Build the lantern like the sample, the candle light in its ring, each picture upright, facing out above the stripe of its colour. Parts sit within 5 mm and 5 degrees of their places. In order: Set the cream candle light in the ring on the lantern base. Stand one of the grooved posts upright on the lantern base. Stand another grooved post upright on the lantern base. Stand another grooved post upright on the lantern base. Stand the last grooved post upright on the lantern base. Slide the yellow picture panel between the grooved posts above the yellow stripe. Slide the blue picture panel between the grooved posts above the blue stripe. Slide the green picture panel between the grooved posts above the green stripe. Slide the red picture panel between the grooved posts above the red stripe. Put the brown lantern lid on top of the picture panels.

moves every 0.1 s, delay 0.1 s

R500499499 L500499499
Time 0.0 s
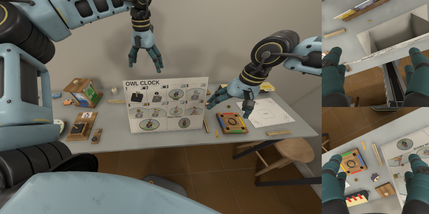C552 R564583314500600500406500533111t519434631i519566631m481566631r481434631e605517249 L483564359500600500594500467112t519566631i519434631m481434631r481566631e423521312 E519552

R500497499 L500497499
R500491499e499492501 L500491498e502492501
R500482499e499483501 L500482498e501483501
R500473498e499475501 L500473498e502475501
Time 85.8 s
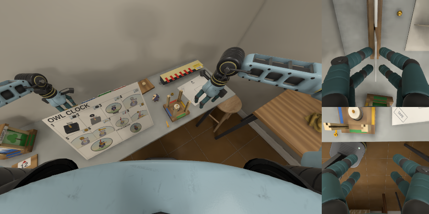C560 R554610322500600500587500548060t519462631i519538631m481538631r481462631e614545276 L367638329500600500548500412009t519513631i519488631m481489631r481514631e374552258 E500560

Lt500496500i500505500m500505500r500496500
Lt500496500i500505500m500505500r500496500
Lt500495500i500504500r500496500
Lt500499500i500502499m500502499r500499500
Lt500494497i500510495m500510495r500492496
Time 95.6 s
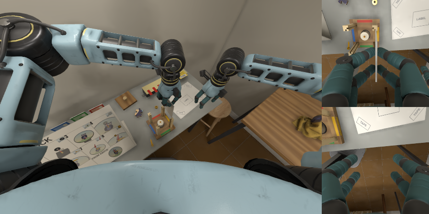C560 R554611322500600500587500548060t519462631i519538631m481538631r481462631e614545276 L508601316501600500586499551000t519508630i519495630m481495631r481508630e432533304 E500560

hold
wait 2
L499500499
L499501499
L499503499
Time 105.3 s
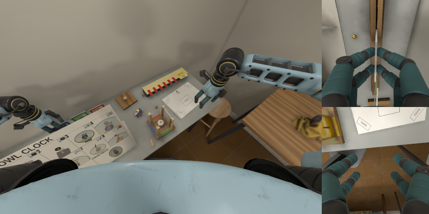C560 R554611323500600500587500548060t519462631i519538631m481538631r481462631e614545276 L363638301500600500444500583000t519508630i519494631m481494631r481507631e372555230 E500560

L501496499
L501492499
L501484498
L501475498
L501463499
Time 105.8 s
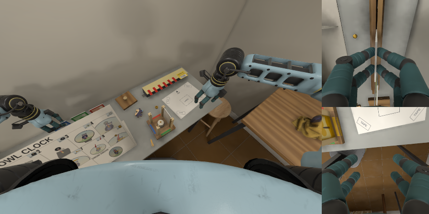C560 R554611323500600500587500548060t519462631i519538631m481538631r481462631e615545276 L363636301500600500444500583000t519508630i519494631m481494631r481507631e372555229 E500560

L501452499
L501443499
L501437499
L501434500e500501500
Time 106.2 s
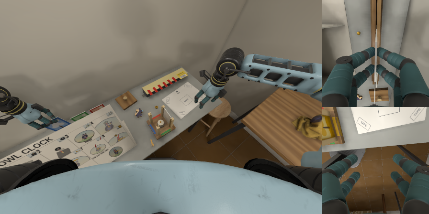C560 R554611323500600500587500548060t519462631i519538631m481538631r481462631e614545276 L363621301500600501444499583000t519508630i519494631m481494631r481507631e373555225 E500560

L502434500499501500500
L507440503499503500500
L514449507499506500500
L527463515499510500500
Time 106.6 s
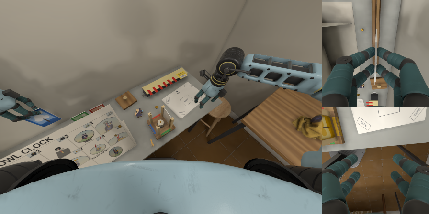C560 R554611323500600500587500548060t519462631i519538631m481538631r481462631e614545276 L363598301500600501445499583000t519508630i519494631m481494631r481507631e373554226 E500560

L539476521499514500500
L550489527500518500500
L556496530500520499500
L559500531500521499500
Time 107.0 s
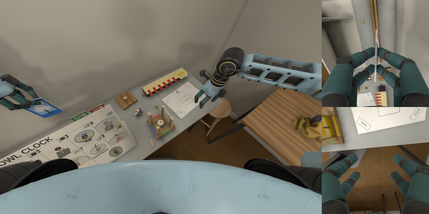C560 R554611323500600500587500548060t519462631i519538631m481538631r481462631e614545276 L375588308499600500458500591000t519508630i519494631m481494631r481507631e371551233 E500560

L560501532500522499500
L561501532500522499500
L560501532500522499500
L560501532500522499500e513483550
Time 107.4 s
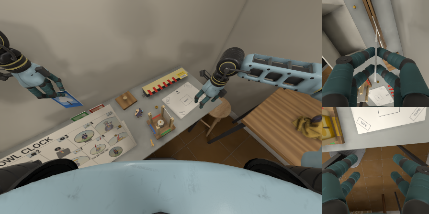C560 R554611323500600500587500548060t519462631i519538631m481538631r481462631e614545276 L395589319500600499483501598000t519508630i519494631m481494631r481507631e372546248 E500560

L560501531501522499500
L560501526501522499500
L561501518501521499500
L561501505500522499500
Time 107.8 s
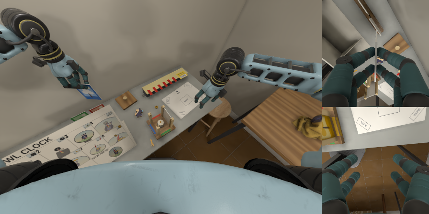C560 R554610322500600500587500548060t519462631i519538631m481538631r481462631e614545276 L416589330500600499509501600000t519508630i519494631m481494631r481507631e377540264 E500560

L562501493500522499500
L562501482500522499500e517492525
L562501475501522499500e518490523
L561501472500522499500
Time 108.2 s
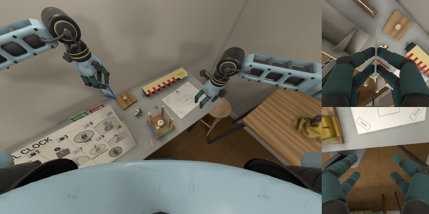C560 R554610322500600500587500548060t519462631i519538631m481538631r481462631e614545276 L437590329500600498535502594000t519508630i519494631m481494631r481507631e383538276 E500560

L561501470500522500500
L562501471500522499500
L562501471500522499500
L562501470499522499500
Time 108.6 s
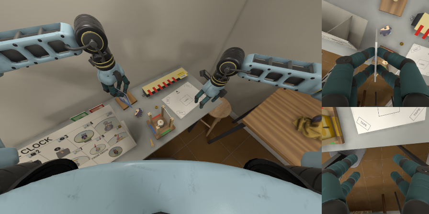C560 R554610322500600500587500548060t519462631i519538631m481538631r481462631e614545276 L458590320499600499558502581000t519508630i519494631m481494631r481507631e391535285 E500560

L561502470499521499500
L556507472499519499500e543494527
L549512476500517499500e540498523
L535518483500513499500
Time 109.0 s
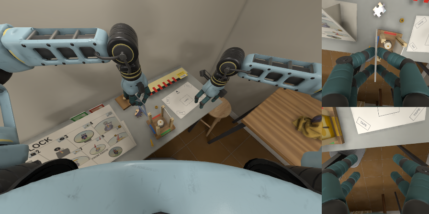C560 R554611322500600500587500548060t519462631i519538631m481538631r481462631e614545276 L479591310498600498577502564000t519508630i519494631m481494631r481507631e405532295 E500560

L523522488500509499500
L511520494
L504515497
L500508498
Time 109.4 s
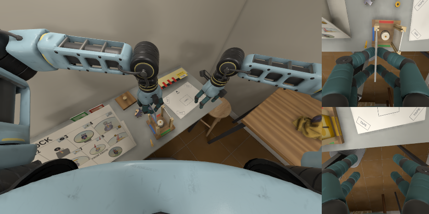C560 R554611322500600500587500548060t519462631i519538631m481538631r481462631e614545276 L489598305498600498585502553000t519508630i519494631m481494631r481507631e414534300 E500560

hold
hold
L499500499t500489495m500522487r500477487
hold
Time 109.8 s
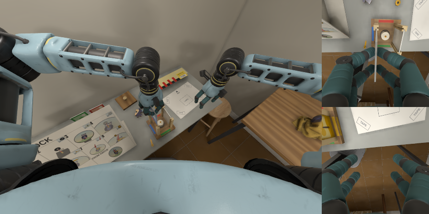C560 R554611322500600500587500548060t519462631i519538631m481538631r481462631e614545276 L489600305499600499585502553000t519508630i519494631m481494631r481507631e414535301 E500560

hold
hold
L498500499
hold
L498500499
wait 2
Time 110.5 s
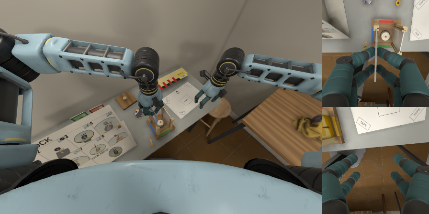C560 R554611322500600500587500548060t519462631i519538631m481538631r481462631e614545276 L489601305499600499585502553000t519508630i519494631m481494631r481507631e414535300 E500560

hold
L499500498
L499501497
L499503497
L499504498
L499506498
L500507498
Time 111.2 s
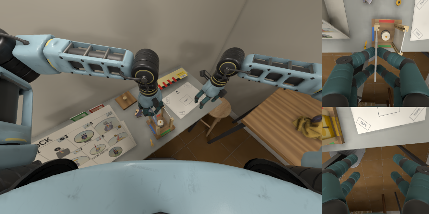C560 R554611322500600500587500548060t519462631i519538631m481538631r481462631e614545276 L489601304499600499585502553000t519508630i519494631m481494631r481507631e414536300 E500560

L500508498
L500507499
L499506499
hold
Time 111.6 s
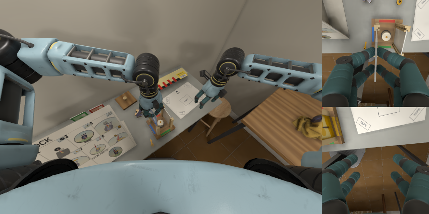C560 R554611322500600500587500548060t519462631i519538631m481538631r481462631e614545276 L489604304499600498585502553000t519508630i519494631m481494631r481507631e414537301 E500560

hold
hold
L499508499
L499518499
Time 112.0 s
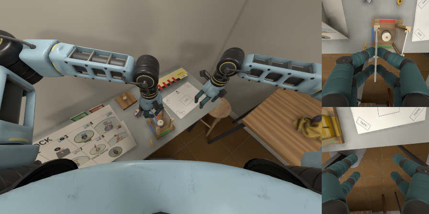C560 R554611322500600500587500548060t519462631i519538631m481538631r481462631e614545276 L489605304499600499585502553000t519508630i519494631m481494631r481507631e414538301 E500560

L499532499
L499541500500500499500
L499546500
L499546500
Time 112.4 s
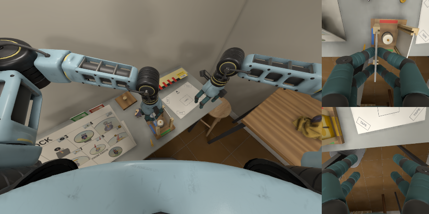C560 R554611322500600500587500548060t519462631i519538631m481538631r481462631e614545276 L489617305499600498585502553000t519508630i519494631m481494631r481507631e415542302 E500560

L499541499
L499533499500500500500e506515502
L499523498e503510501
L499514499e504506501
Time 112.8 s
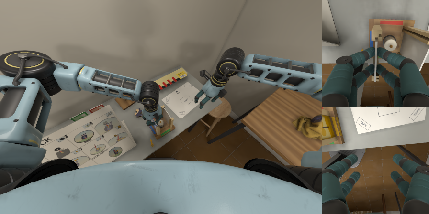C560 R554611322500600500587500548060t519462631i519538631m481538631r481462631e614545276 L489631305499600498585502553000t519508630i519494631m481494631r481507631e417550303 E500560

L499507499e500503500
hold
hold
hold
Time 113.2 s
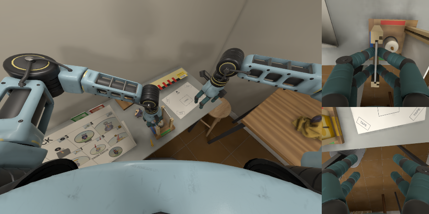C560 R554611322500600500587500548060t519462631i519538631m481538631r481462631e614545276 L489634305499600498585502553000t519508630i519494631m481494631r481507631e418552303 E500560

hold
L499499499t500492497i500516492m500517491r500482491
L499498499t500497499i500505498m500506497r500494497
L499495499t500501500i500499500m500499500r500501500
L500491499t500503500i500497500m500497500r500503500
L500483499t500505500i500495500m500495500r500505500
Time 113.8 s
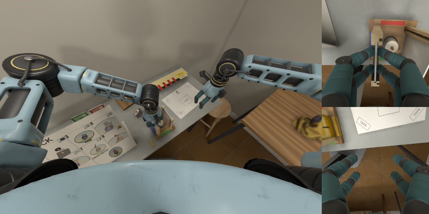C560 R554611322500600500587500548060t519462631i519538631m481538631r481462631e614545276 L489633305499600498585502553001t519509631i519493631m481492631r481509631e418552303 E500560

L499475499t500518500i500481499m500481499r500518499
L497466501500499500500t500514501i500483500m500484500r500515500
L493461503500497500500t500509500i500488500
L484464510500493500500m500496500
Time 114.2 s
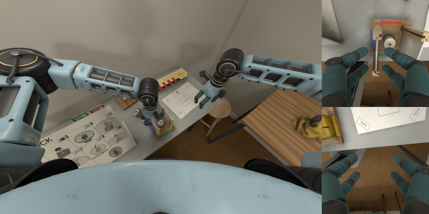C560 R554611322500600500587500548060t519462631i519538631m481538631r481462631e614545276 L488624305499600498584502554031t519524631i519477631m481477631r481523631e416548302 E500560

L474473518500488500500
L461486527500483500500
L453495534500479500500
L447502537500477500500
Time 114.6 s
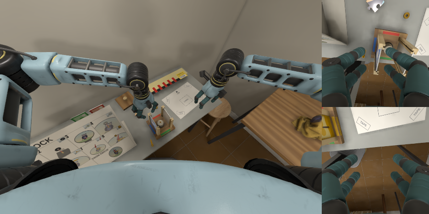C560 R554611322500600500587500548060t519462631i519538631m481538631r481462631e614545276 L479615312500600498575501566034t519525631i519475631m481475631r481525631e408543299 E500560

L446504538500476500500e472500480
L446505538501475501500
L446505538501475501500
L446505538501475501500
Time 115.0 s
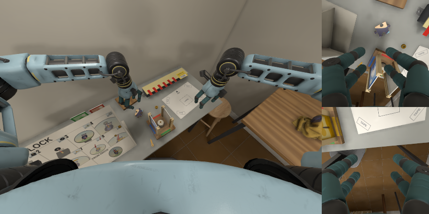C560 R554611322500600500587500548060t519462631i519538631m481538631r481462631e614545276 L461616326501600498552501585034t519525631i519475631m481475631r481525631e397543291 E500560

L445505535501475501500
L444505527501475501500
L444505516501475501500
L442505500501475501500
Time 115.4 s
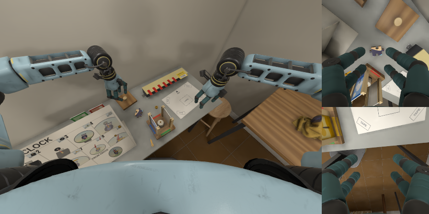C560 R554611322500600500587500548060t519462631i519538631m481538631r481462631e614545275 L442618338501600498524501597034t519525631i519475631m481475631r481525631e390544285 E500560

L441505486501475501500
L441505476501476501500
L441505472500476501500
L441505470500476501500
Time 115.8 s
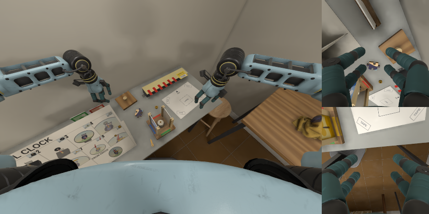C560 R554611322500600500587500548060t519462631i519538631m481538631r481462631e614545276 L421620334501600500495500600034t519525631i519475631m481475631r481525631e381546273 E500560

L440505470500475501500
L441505470500475501500
L441504470500476501500
L447504472500478500500
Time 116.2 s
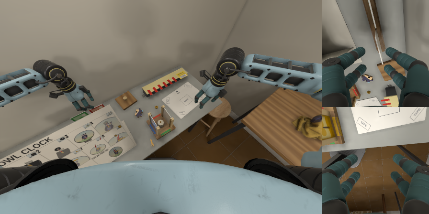C560 R554611322500600500587500548060t519462631i519538631m481538631r481462631e614545276 L400622324501600500465500594034t519525631i519475631m481475631r481525631e373549256 E500560

L454503476500481500500
L466503483499486501500
L478501489499491501500
L489501494499495501500
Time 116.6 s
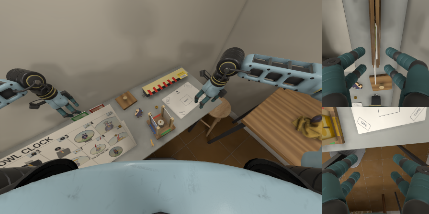C560 R554611323500600500587500548060t519462631i519538631m481538631r481462631e615545276 L384623317501600500445500584034t519525631i519475631m481475631r481525631e371550244 E500560

hold
hold
L501499498
hold
